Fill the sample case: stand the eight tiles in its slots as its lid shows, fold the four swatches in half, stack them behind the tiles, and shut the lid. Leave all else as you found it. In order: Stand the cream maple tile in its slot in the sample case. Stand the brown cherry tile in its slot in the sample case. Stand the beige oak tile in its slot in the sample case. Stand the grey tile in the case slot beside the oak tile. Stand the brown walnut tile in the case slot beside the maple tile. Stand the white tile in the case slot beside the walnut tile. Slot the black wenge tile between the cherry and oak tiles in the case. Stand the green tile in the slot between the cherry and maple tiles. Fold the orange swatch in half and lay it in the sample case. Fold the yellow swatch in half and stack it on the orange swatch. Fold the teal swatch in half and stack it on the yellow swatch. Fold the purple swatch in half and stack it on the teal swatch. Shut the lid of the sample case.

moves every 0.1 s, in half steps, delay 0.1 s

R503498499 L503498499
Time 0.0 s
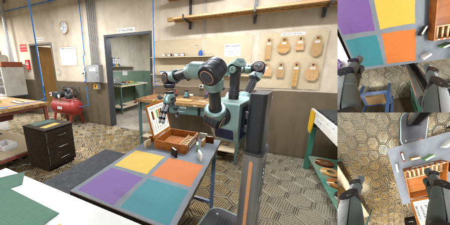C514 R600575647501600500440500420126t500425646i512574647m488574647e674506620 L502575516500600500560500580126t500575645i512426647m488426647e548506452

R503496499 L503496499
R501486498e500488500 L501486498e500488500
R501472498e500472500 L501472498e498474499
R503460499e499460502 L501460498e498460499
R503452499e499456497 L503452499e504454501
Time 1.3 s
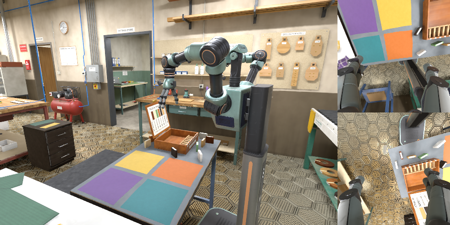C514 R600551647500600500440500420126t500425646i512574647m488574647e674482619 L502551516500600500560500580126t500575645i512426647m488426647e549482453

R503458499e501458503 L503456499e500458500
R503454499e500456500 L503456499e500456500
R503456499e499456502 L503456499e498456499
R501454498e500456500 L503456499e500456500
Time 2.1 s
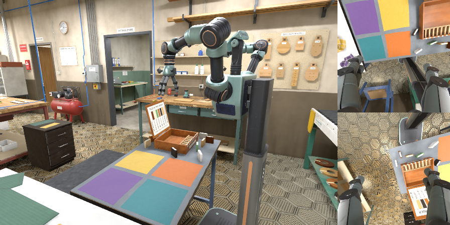C514 R600534647501600500440500420126t500425646i512574647m488574647e674465620 L502534516500600500560500580126t500575645i512426647m488426647e548465452

hold
hold
hold
hold
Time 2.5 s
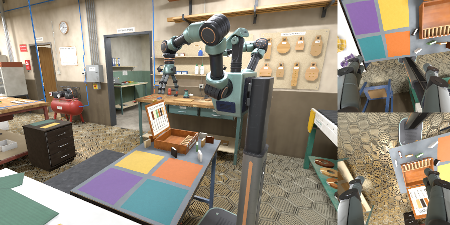C514 R600534647501600500440500420126t500425646i512574647m488574647e674465620 L502534516500600500560500580126t500575645i512426647m488426647e548465452

hold
R501498498
R497500497497500503500
R492504493494498505500
R487508489491496508500
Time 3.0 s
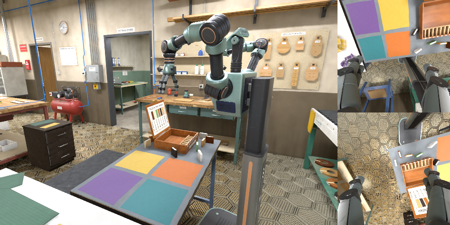C514 R599534646499600498440498420126t500425646i512574647m488574647e674465621 L502534516500600500560500580126t500575645i512426647m488426647e548465452

R481510486488496511500
R474512481485496514500
R469514478482496515500
R464514474477496518500
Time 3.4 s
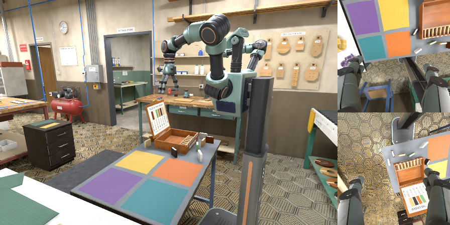C514 R594537642490599488443484419126t500425646i512574647m488574647e674467625 L502534516500600500560500580126t500575645i512426647m488426647e548465452

R460514473474496521500
R455512469471498524500
R452510466470500528500
R450504465468500530500
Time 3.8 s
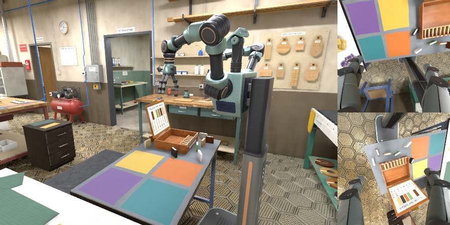C514 R584540636475592468449460424126t500425646i512574647m488574647e675473634 L502534516500600500560500580126t500575645i512426647m488426647e548465452

R448500465465502531500 L503498499
R444494465461504532500
R443490467458508533500
R443484474456512534500
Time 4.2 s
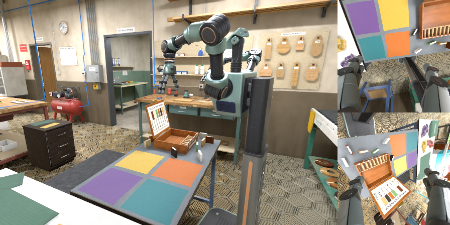C514 R572539629456572447459431440126t500425646i512574647m488574647e675483645 L502533516500600500560500580126t500575645i512426647m488426647e548465452

R444480478454516534500
R445476487452520531500
R446476498453522529500
R447476508449526530500
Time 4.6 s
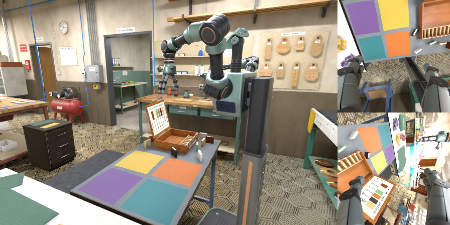C514 R560534626435540435472408472126t500425646i512574647m488574647e676498655 L502533517500600500560500580126t500575645i512426647m488426647e548465452

R451478522448530525500
R456484534445534520500
R461496544445536516500
R467508552442538511500
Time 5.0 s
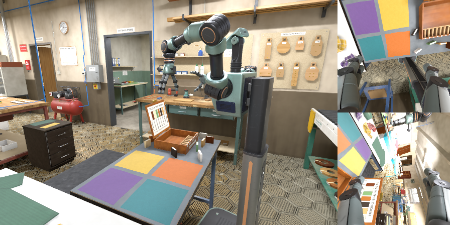C514 R549530633417505444485402514126t500425646i512574647m488574647e677519661 L502533516500600500560500580126t500575645i512426647m488426647e548465452

R470522560442540505500e508612502
R476536564443540501500e507606492
R480550563449540496500e508604482
R485560560454540494500e506608475
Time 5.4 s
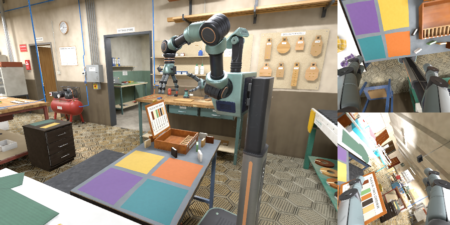C514 R544537647405486471496416554126t500425646i512574647m488574647e678541659 L502534516500600500560500580126t500575645i512426647m488426647e548465452

R489564553465540491500
R492564544478538489500
R492560537490536486500
R494560532494532486500
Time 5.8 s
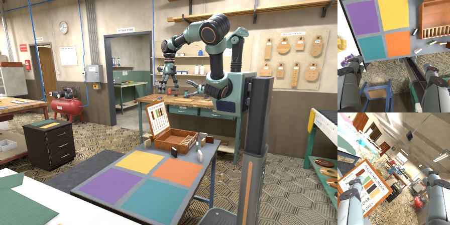C514 R541550657401490500507427568126t500425646i512574647m488574647e678562652 L502533516500600500560500580126t500575645i512426647m488426647e548464452

R497562524495530484500
R497562516494526479500
R499566510493522477500
R501566504495520475500
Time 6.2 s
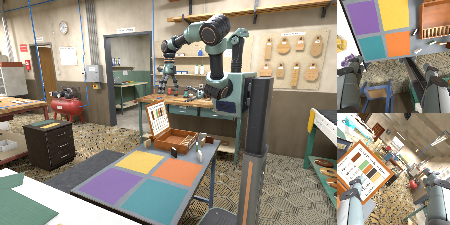C514 R540564662402504519511429570126t500425646i512574647m488574647e674581641 L502533516500600500560500580126t500575645i512426647m488426647e548465452

R504566501501518471500
R506568502508516467500
R508568502513514464500
R511568504517512461500
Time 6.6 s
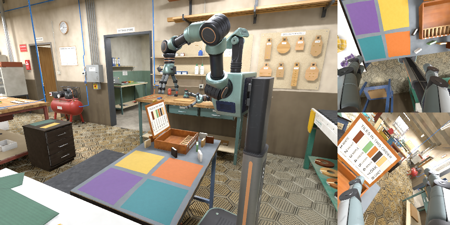C514 R541579663408523531503424565126t500425646i512574647m488574647e667594628 L502533516500600500560500580126t500575645i512426647m488426647e548465452

R514562502517508459500
R517560499515506459500
R518558495513504460500
R520552490510500461500
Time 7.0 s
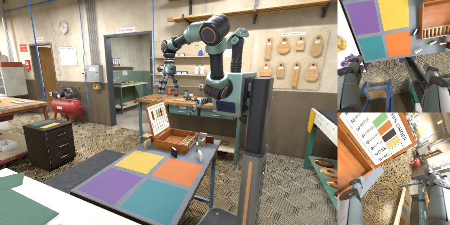C514 R544592664419544539484419557126t500425646i512574647m488574647e658603617 L502533516500600500560500580126t500575645i512426647m488426647e548465452

R521550486508498463500
R520544483505496466500
R520540483504496468500
R520534483503494470500
